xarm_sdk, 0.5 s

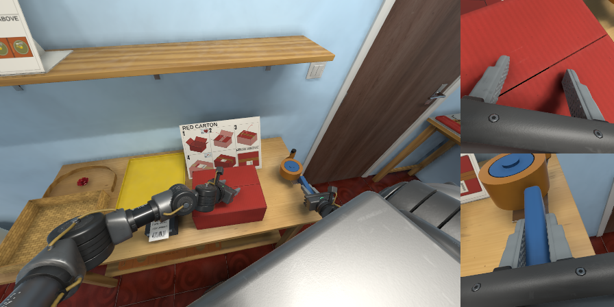R 330 -554 106, 88 -29 -39, -31 -95 0, 22. L 474 -227 160, 36 -65 -67, -87 -48 0, 65. Base. Head -28 48. Camera 119 -38 818, 59 -31 -74, -47 -88 0
right.set_servo_cartesian([330.3, -553.6, 105.7, 179.7, -67.1, -17.9])
right.set_gripper_position(169)
left.set_servo_cartesian([474.2, -226.8, 159.7, 180.0, -47.7, -61.0])
left.set_gripper_position(502)
base.move(0.0, 0.0, 0.0)
head.move(-27.9, 47.9)

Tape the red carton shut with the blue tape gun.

right.set_servo_cartesian([326.8, -502.4, 193.1, 183.8, -46.6, -18.2])
right.set_gripper_position(3)
left.set_servo_cartesian([473.6, -225.3, 154.6, 180.1, -47.1, -61.2])
